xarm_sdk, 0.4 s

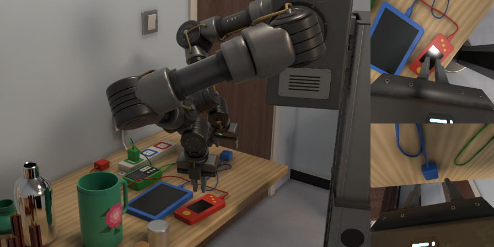R 296 -351 58, -9 -56 -82, 99 -16 0, 60. L 318 37 85, -1 -32 -95, -100 3 0, 14. Base. Camera 60 1353 811, 21 -91 -36, -97 -22 0
right.set_servo_cartesian([295.8, -351.4, 58.5, -179.9, 34.8, 80.7])
right.set_gripper_position(463)
left.set_servo_cartesian([318.4, 37.1, 85.0, -179.8, -18.9, -91.7])
left.set_gripper_position(110)
base.move(0.0, 0.0, 0.0)

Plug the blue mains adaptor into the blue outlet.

right.set_servo_cartesian([295.9, -351.5, 45.4, -180.1, 35.3, 80.5])
right.set_gripper_position(378)
left.set_servo_cartesian([318.4, 36.9, 85.0, -179.8, -18.9, -91.7])
